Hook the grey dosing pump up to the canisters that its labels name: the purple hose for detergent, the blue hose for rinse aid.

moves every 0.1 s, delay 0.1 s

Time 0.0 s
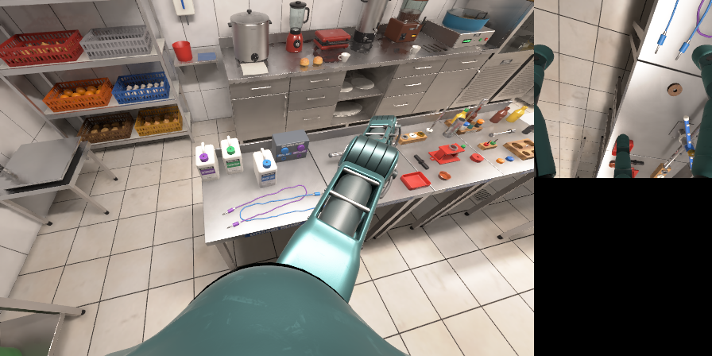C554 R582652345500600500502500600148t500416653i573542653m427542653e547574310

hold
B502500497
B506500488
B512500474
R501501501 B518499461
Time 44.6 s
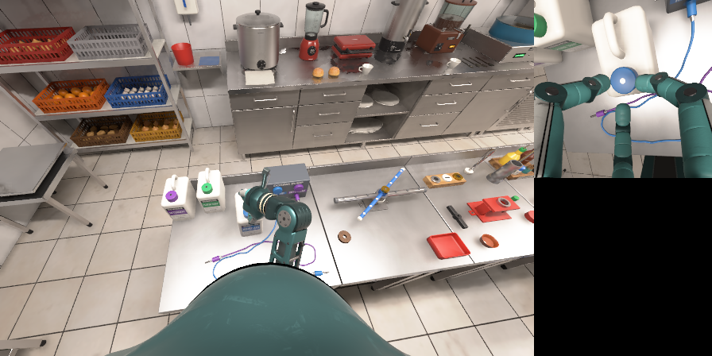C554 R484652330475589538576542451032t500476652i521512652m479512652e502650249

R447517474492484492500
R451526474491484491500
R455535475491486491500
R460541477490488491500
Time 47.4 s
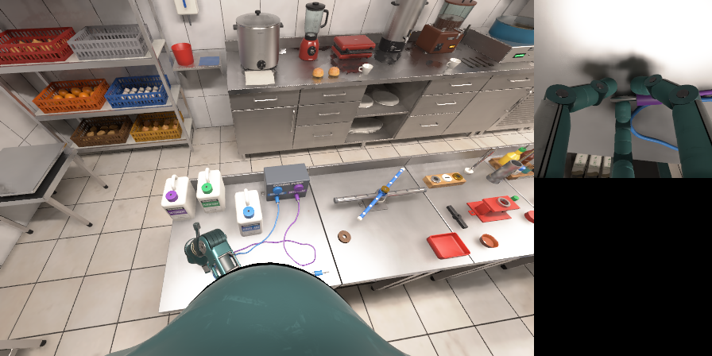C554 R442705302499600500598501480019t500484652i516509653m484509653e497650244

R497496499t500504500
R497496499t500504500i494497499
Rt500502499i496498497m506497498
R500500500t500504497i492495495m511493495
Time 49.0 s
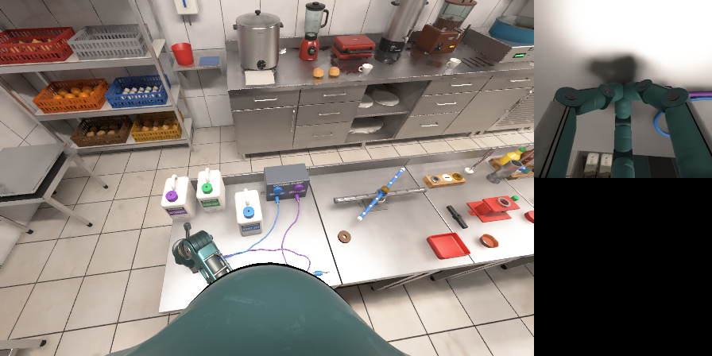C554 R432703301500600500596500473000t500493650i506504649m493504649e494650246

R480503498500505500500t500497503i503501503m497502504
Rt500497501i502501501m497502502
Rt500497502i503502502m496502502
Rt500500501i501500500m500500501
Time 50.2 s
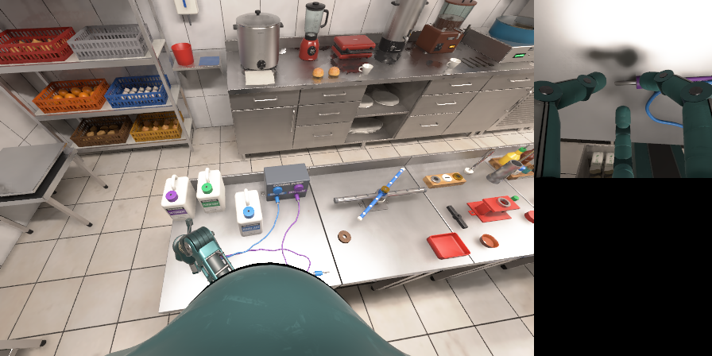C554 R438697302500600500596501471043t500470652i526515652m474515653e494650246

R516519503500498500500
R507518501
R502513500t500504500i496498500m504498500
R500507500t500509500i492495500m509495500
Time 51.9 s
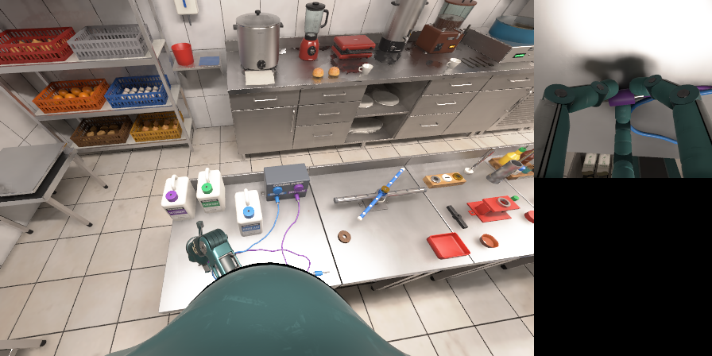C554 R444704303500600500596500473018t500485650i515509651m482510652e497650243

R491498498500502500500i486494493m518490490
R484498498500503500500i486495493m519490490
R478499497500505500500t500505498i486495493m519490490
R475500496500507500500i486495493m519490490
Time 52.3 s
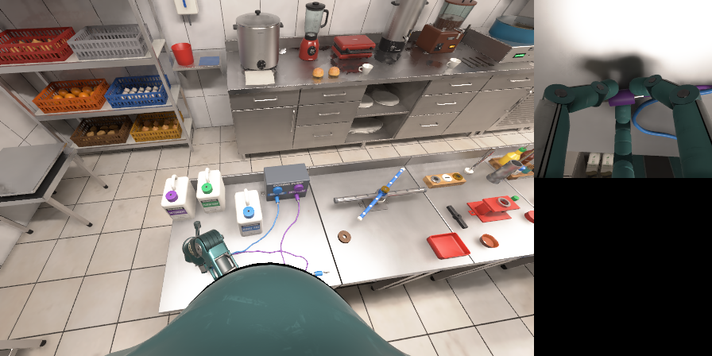C554 R439703302500600500595500469018t500485650i515509651m482510652e495650245

R476502495500507500500i486495493m519490490
R479504496500506500500i486496493m519490489
R483505497500506500500i485496493m519490489
R488504498500504501500i485496493m519490489
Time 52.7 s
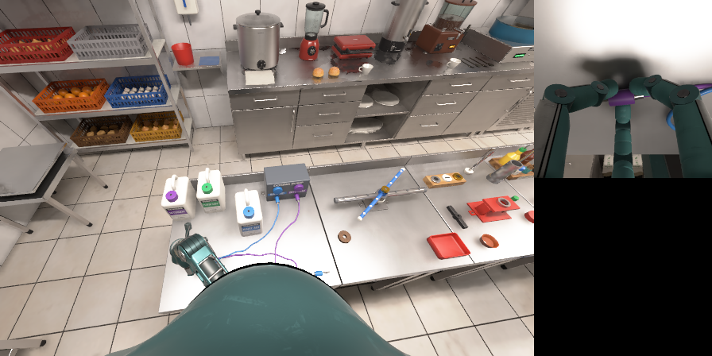C554 R430704300500600500592500461018t500485650i515509651m482510652e493650247

R493502499500502501500i485496493m519491490
R497501499500501500500i485497493m518491490
Ri485497493m518491490
Ri485497493m519491490
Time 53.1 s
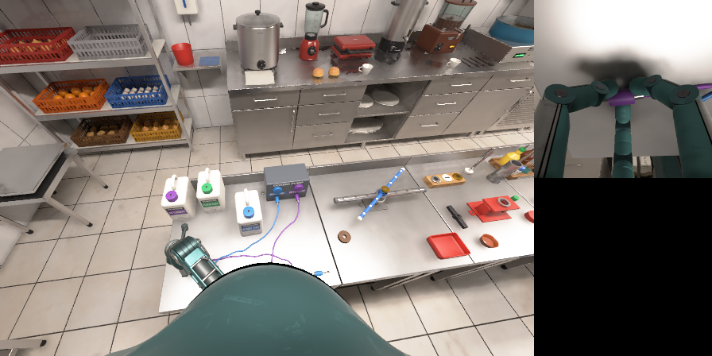C554 R426705300500600500590500457018t500485650i515509651m483510652e491650248

Ri485497493m519491490
Rt500503499i490498496m513494494
Rt500501500i498499499m503498499
Rt500499500i501500500m499500500
Rt500499500i501501500m499501500
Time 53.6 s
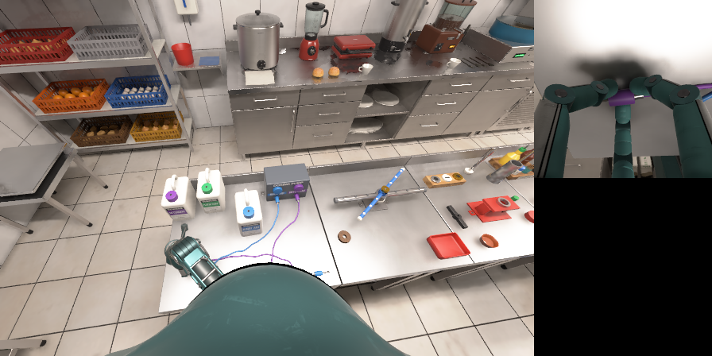C554 R426705300500600500590500457020t500484651i516509652m482510652e491650248

Rt500498500i501501500m498501500
Rt500497500i502501500m498501500
Rt500491500i506504500m494504500
Rt500489501i507504500m492504500
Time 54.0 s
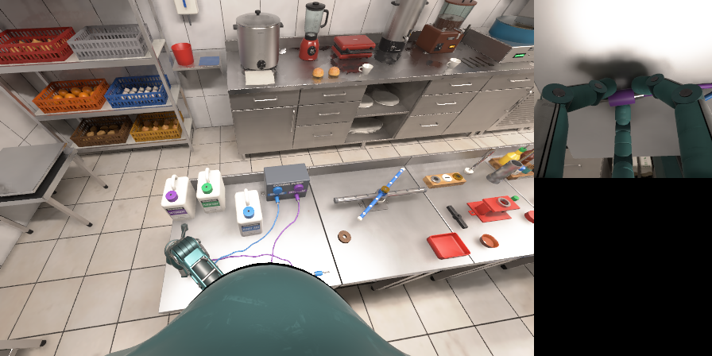C554 R426705300500600500590500457023t500482651i517510652m481511652e491650248

R501501500i508504501m492505501
Ri506504501m494504501
R501499500t500499501i505503501m495503501
R500492500i502501501m499501501
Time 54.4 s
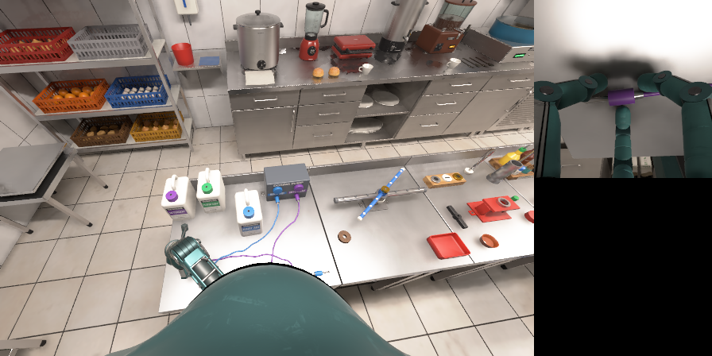C554 R426705300500600500590500457040t500472652i524514652m475515652e491650248

R500483500500499502500t500504499i494497498m506497498
R502477501500495508500t500509497i486492495m514492495
R505478501501490514500t500502500i499499500m502499500
R510485502501486520500t500500501i501500502m500500502
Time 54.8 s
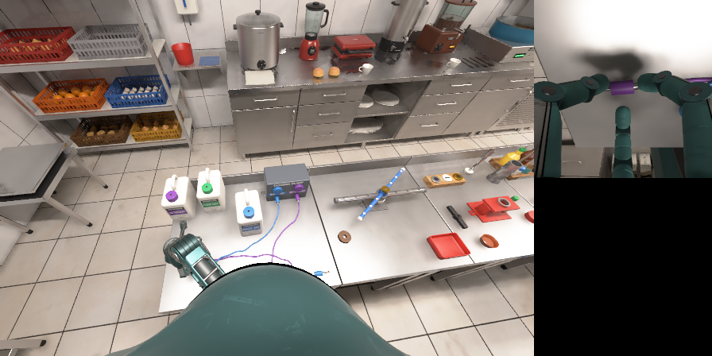C554 R427698300492600500592507462027t500478650i518510650m481511650e495650245

R514494503502484523500t500499501i502501502m499501502
R515499503503484525500t500498501i502501501m498501501
R514501502503485526500t500501500i499499500m501499500
R514502502504486526500t500506498i493496497m507496497
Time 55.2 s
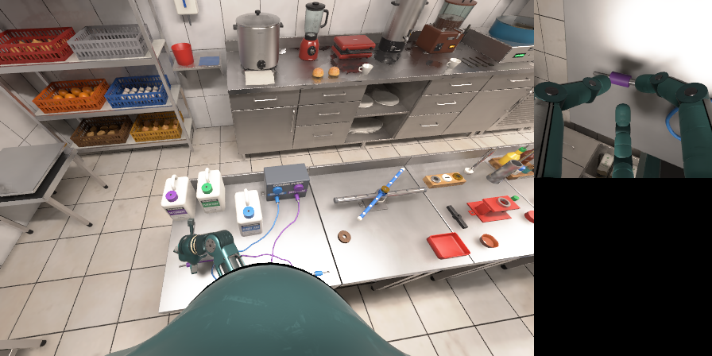C554 R431695301459591498590541484033t500475652i521512652m478513652e500650239

R513503502505487526500t500499500i501500500m499500500
R511503502505489524500t500498501i502501501m499501501
R509503501504491520500
R506502500503494513500
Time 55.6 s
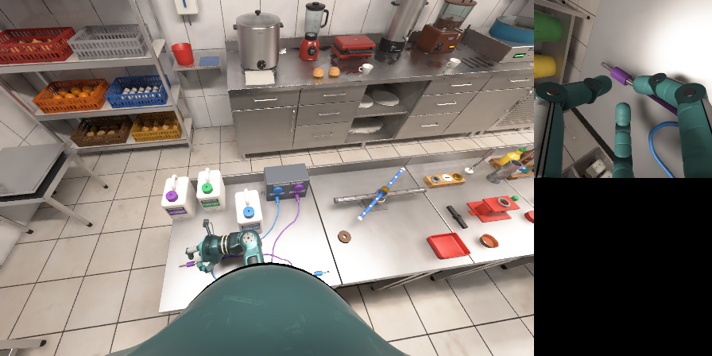C554 R436695301432573494573568501030t500476652i520511651m480512652e499650241

R504501500502497507500
hold
hold
R494502499500499500500
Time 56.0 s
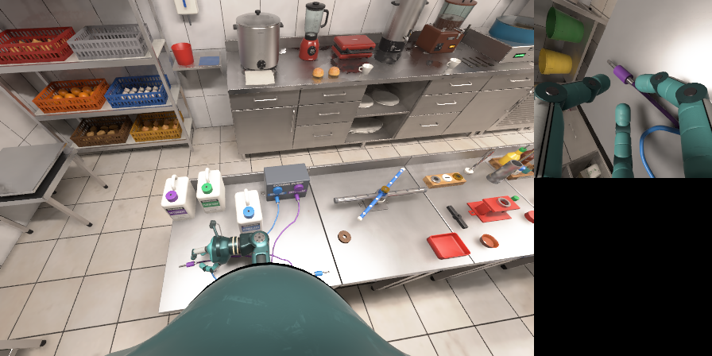C554 R438696301423563492563578507033t500475652i521512652m479512652e499650245

R488503498
R482505496
R479508494500501500500
R482513495500501500500
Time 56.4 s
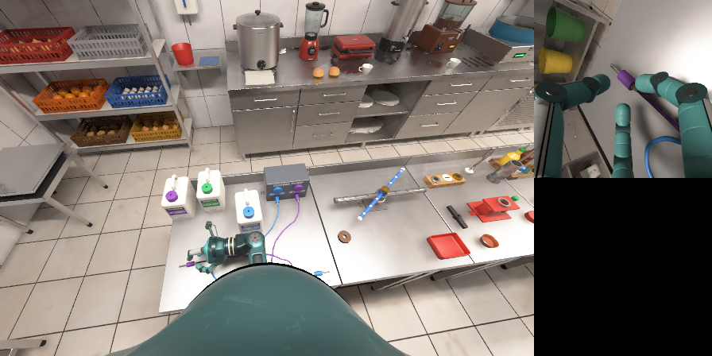C554 R432697299423563491563578507033t500475652i521512652m479512652e498650246

R489517497
R495515499
R499511501
hold
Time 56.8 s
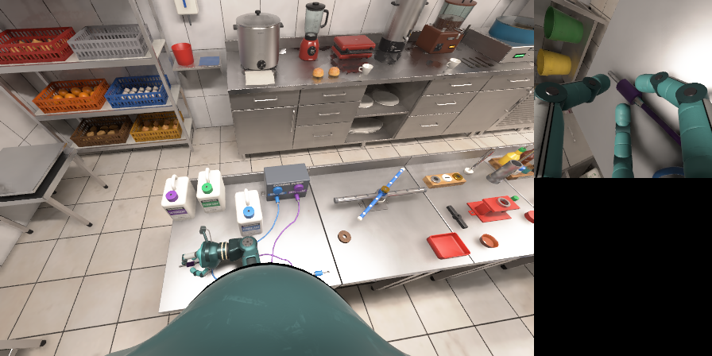C554 R427703299423563492562578507032t500475652i520512652m479512652e497650248

Rt500503500i499499501m501499501
R500505499t500508500i495497501m505497501
Rt500504499i499499500m501499500
Rt500507497i493496497m507496497
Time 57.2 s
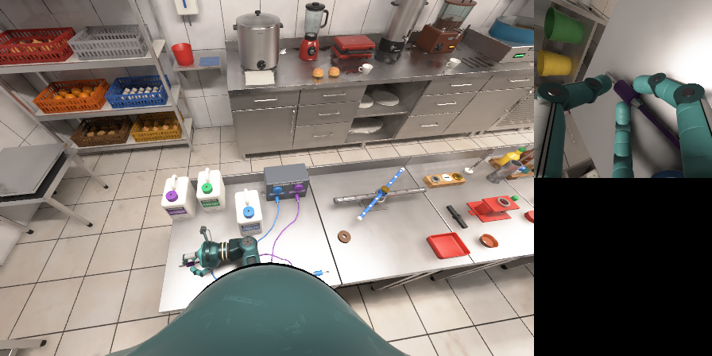C554 R427704299422563492562578507022t500480653i516510652m484510652e497650249

Rt500512494i485491492m515491492
Rt500518491i477487486m523487486
Rt500514492i477487485m523487485
Rt500508496i477487485m523487485
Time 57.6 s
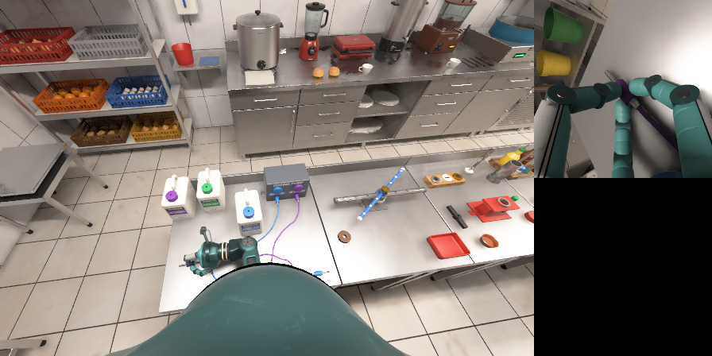C554 R427704299423563492562578507011t500491647i514508651m486508651e497650249

hold
Rt500506497
R500503500i477487484
Ri476487484
Ri476487484m523488484
Ri476488484m523488484
Ri476488484m524488484
R500497499i476488485m524488485
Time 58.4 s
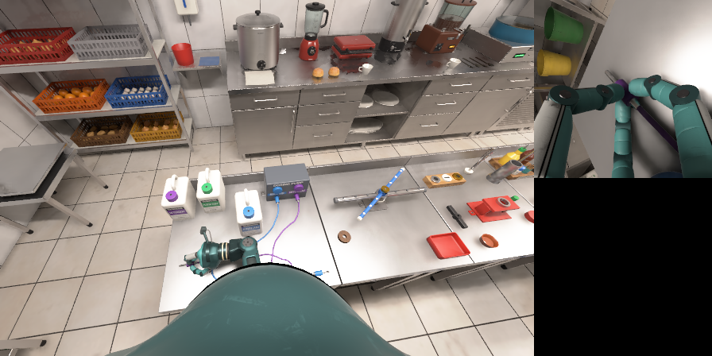C554 R427704299422562492562578507010t500492647i514508650m486508650e497650249

R500491499i476488485m524488485
R499481500i476488484m524488484
R500477500i476488484m524488484
R500484500i475488484m524488484
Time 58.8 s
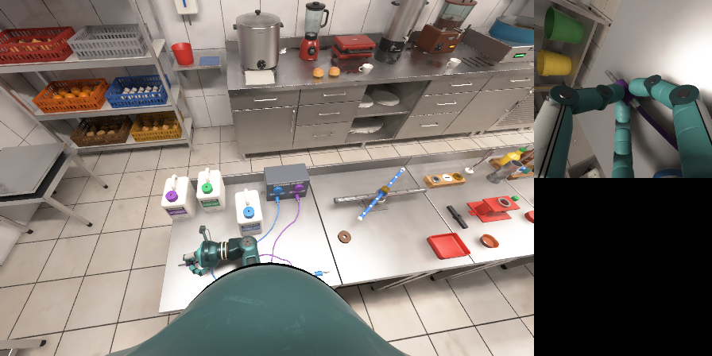C554 R427700298423563492563578507010t500492647i514508651m486508650e498650246

Rt500505497i475488484m524489484
R500500500i475488484m524489484
Ri475489484m525489484
R500499500i475489484m525489484
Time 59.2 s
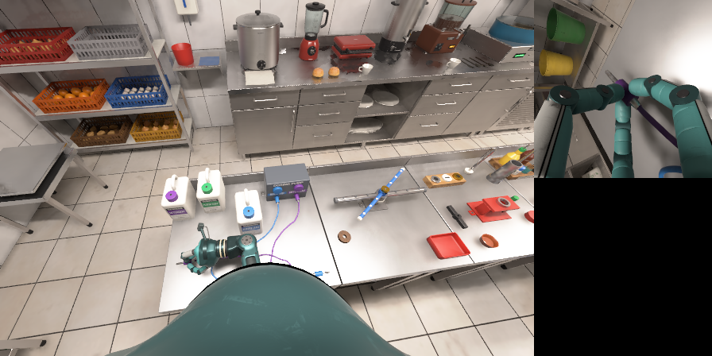C554 R427696299423563492563578507010t500492647i514508651m486508650e498650245

R500494500501498497500i475489484m525489484
R499488501503496493500i475489484m525489484
R494479508505494487500i475489484m525489484
R489471517506492481500i475489484m525489484
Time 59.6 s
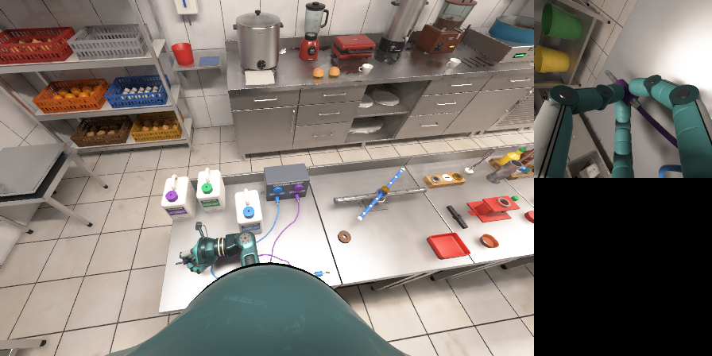C554 R427694299426567491566574510010t500492647i514508651m486508650e498650245

R483465528507491478500i474489484m525490484
R478464536508491478500t500505498i474489484m525490484
R476464538508491478500i474490484m525490484
R476464537509492478500i474490483m526490483
